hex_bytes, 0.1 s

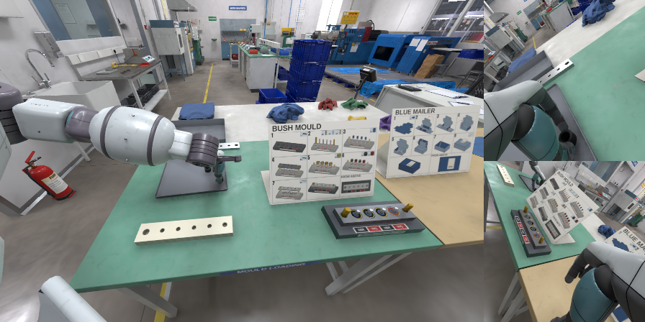R 802 341 231, -1 100 0, -69 -1 72, 45, tips 21 13 153, 21 103 155, 9 54 93. L -97 492 494, 0 100 1, 8 1 -100, 9, tips 22 -36 152, 24 -78 154, 9 -54 86. Base. Head 26 39. Camera 1374, 0 64 77, 100 0 0

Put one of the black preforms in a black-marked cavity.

8008008008008008009EA80080080080080080080080080084485E7A97FF80081CFFF7F57F27FD8058127F88007FB7DF800800800800800
